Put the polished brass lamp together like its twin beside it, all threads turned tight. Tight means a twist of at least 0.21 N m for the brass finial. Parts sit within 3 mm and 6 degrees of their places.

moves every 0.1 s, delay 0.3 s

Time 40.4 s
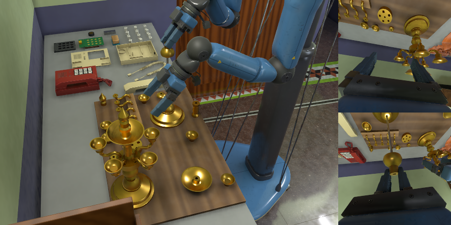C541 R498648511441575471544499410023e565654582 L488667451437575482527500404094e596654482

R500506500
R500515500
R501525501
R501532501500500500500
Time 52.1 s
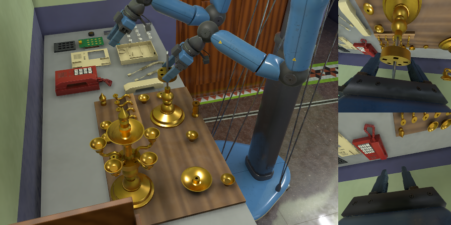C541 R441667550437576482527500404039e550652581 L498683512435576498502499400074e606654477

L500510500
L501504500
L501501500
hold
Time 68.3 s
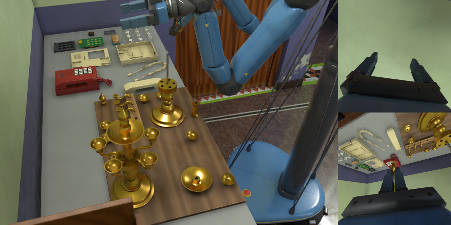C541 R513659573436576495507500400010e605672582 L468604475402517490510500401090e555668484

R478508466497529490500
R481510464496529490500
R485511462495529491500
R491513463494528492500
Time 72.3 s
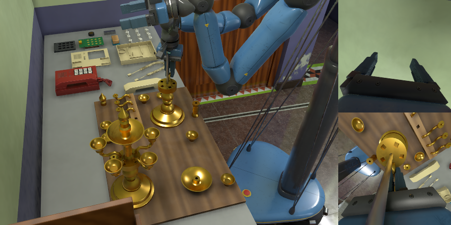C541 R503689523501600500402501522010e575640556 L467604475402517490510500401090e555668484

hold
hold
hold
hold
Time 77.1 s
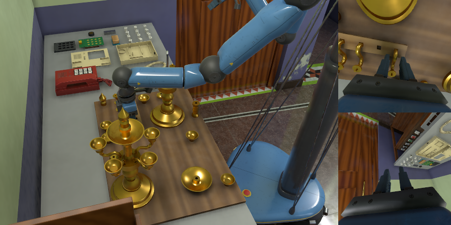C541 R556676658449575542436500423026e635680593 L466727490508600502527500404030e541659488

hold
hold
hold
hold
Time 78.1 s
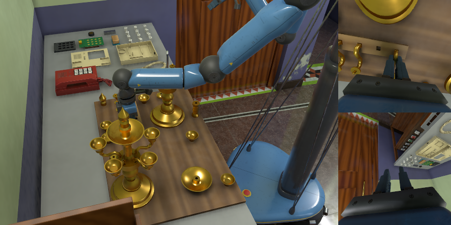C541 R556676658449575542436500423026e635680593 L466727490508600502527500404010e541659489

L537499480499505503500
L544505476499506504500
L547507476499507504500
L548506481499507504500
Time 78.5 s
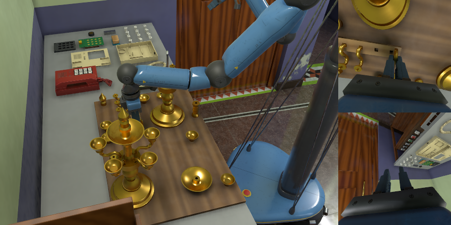C541 R556676658449575542436500423026e635680593 L472721487506600502524500403010e548665487

L547503489499508505500
L544497502499509506500
L542491514499510506500
L538485527500512507500
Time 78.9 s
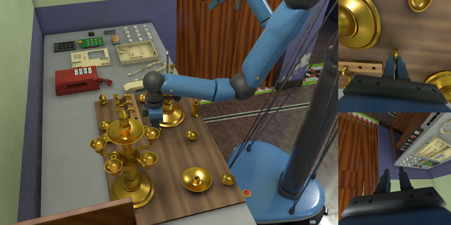C541 R556676658449575542436500423026e635680593 L492724478500600500515500401010e571676485

L534481535500512507500
L529478540501511507500
L524476544502511507500
L521476546502511507500
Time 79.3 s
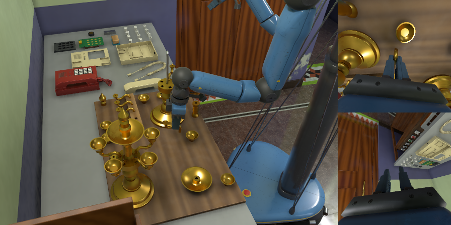C541 R556676658449575542436500423026e635680593 L511720483489599500499500400010e595680488

L519476547502510506500
L517475548502510506500
L515475548502510506500
L515475549503510506500
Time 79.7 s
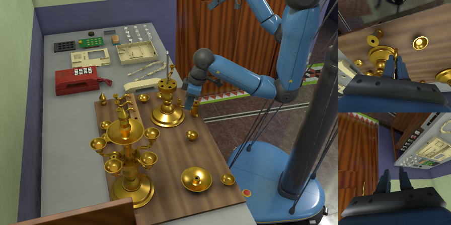C541 R556676658449575542436500423026e635680593 L521711499480598503484500401010e609680487

L515475550503510506500
L514475551503511506500
L512475551504512506500
L511475552505512507500
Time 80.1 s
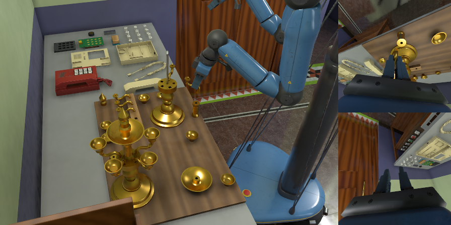C541 R556676658449575542436500423026e635680593 L530699522470595510467499405010e610680483

L509476553505513507500
L506477555506515508500
L503478556507517509500
L498480556509519509500
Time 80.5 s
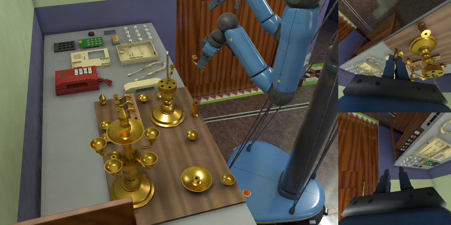C541 R556676658449575542436500423026e635680593 L535688544463591520452500412010e603680485

L493483553509519509500
L490488541509516507500
L490493528507513505500
L493497514504507503500
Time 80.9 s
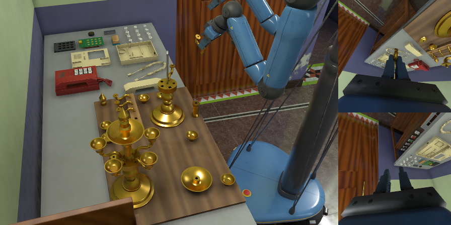C541 R556676658449575542436500423026e635680593 L537679567460583538431500427010e596680493

hold
hold
hold
B500499502
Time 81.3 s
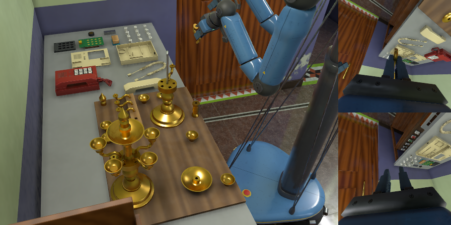C541 R556676658449575542436500423026e635680593 L533676580462576553419500441010e593680497

B501497507
B501493514
B502488521
B502484529
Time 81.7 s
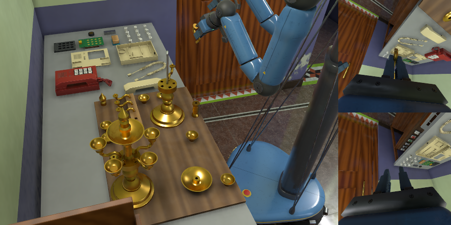C541 R556676658449575542437500423026e635680593 L533676580461576553419500441010e593680497

B503481536
B504478542
B505475548
L499500500 B505472555
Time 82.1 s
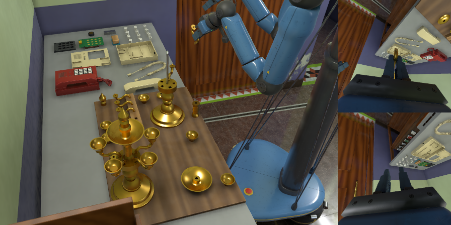C541 R549676657447575539441500419026e632680598 L531676578458576551423500436010e596680499

B505469560
B506466565
B507464569
B508462573
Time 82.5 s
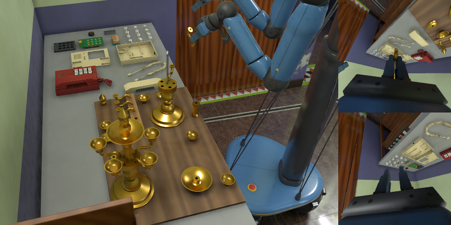C541 R531676652441575529456500410026e625680606 L527676571450576543435500424010e604680504

B508461576
B509460579
B509459581
B509458582
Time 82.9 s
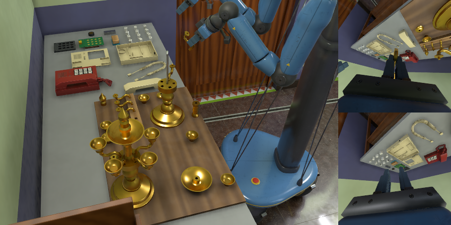C541 R513676644437575518473500404026e612680617 L525676564443576533450500413010e613680512

B508457583
B508457583
B509458582
B509459581
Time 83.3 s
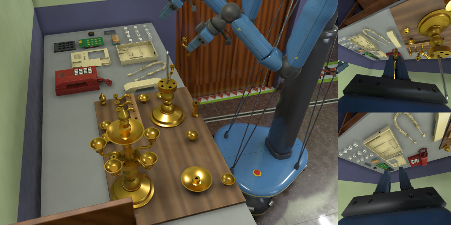C541 R492676628434575502498500400026e594680626 L522676552437576518473500404010e621680524

B508460578
B508461575
B507463572
B507465569
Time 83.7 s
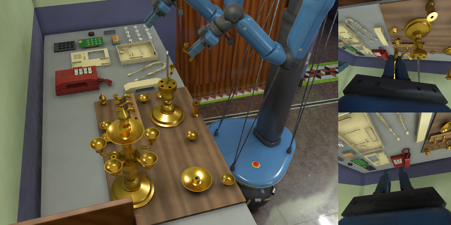C541 R474676604436575483526500403026e575680630 L524676540435576499501500400010e626680539

B506467564
B506469559
B505473553
B504476547
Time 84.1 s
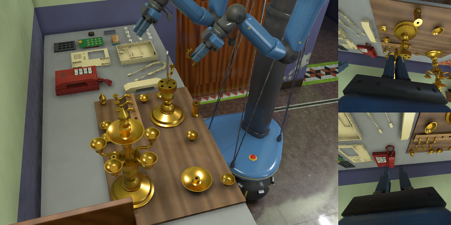C541 R464676582442575470546500411026e557680630 L527676531436576485522500403010e627680552

B503479541
B502482534
B502486527
B502490520
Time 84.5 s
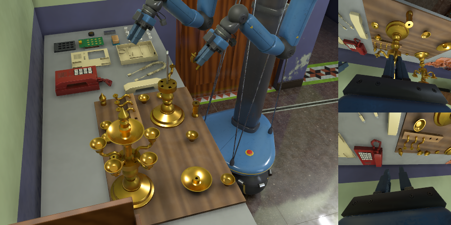C541 R461676567446575462558500419026e544680627 L530676525439576476536500407010e626680562

B501494513
hold
hold
hold
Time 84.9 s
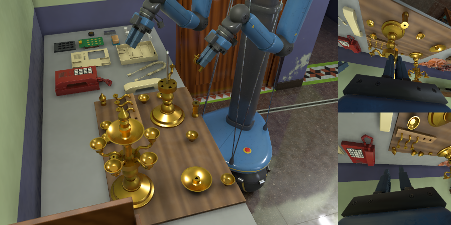C541 R460676557450575457565500424026e538680625 L533676522441576471544500410010e625680567

hold
hold
hold
L494499495502499497500
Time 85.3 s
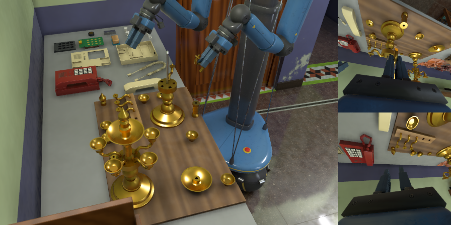C541 R460676557450575457566500425026e537680625 L534676522441576471545500411010e625680567

L488498488503497493500
L481500479506495489500
L475503472508494485500
L472504466510493482500
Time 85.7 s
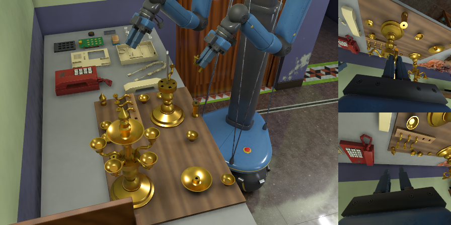C541 R460676557450575457566500425026e537680625 L533676521443577471545500411010e623679566

L471505464511493482500
L472506467512493483500
L474506470511493484500
L474505476510494486500
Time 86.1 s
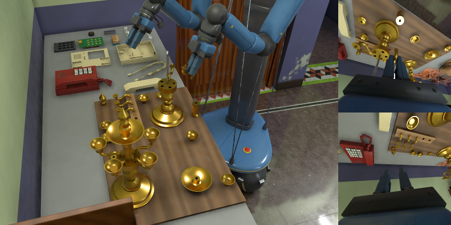C541 R460676557450575457566500425026e537680625 L522677509463590477553500415010e601671554

L473504484509494488500
L473502494507495491500
L474500505505497494500
L475500516503499497500
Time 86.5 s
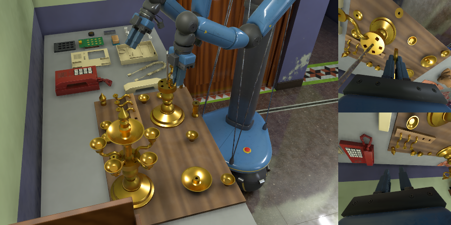C541 R460676557450575457566500425026e537680625 L509680495491599493562500422010e580653539

L474501525
L478503524
L486506517
L493507509
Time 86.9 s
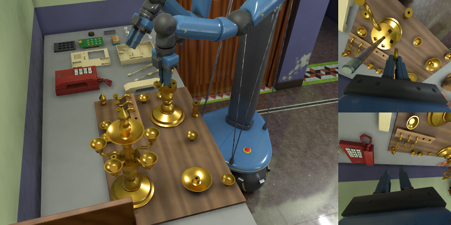C541 R460676557450575457566500425026e537680625 L499680497500600500565500424010e568638535

L498504503
hold
hold
hold
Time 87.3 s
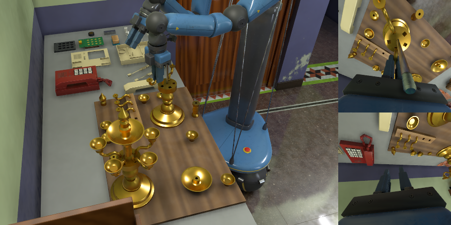C541 R460676557450575457566500425026e537680625 L492683505500600500565500424010e564635539

hold
L500500500
L500502500500499500500
L500504499500498500500
